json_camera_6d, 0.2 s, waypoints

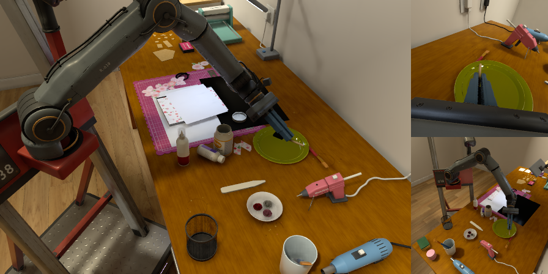R 298 -3 1152, 65 76 -6, -65 51 -57, 7. Camera 1555, 0 -74 -67
{"arm": {"position": [0.298, -0.003, 1.152], "rotation": [0.396, -0.409, -0.822, -0.650, 0.508, -0.565], "gripper": 0.007}}

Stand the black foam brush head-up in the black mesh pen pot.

{"arm": {"position": [0.297, -0.012, 1.141], "rotation": [0.403, -0.399, -0.824, -0.650, 0.509, -0.565], "gripper": 0.007}}
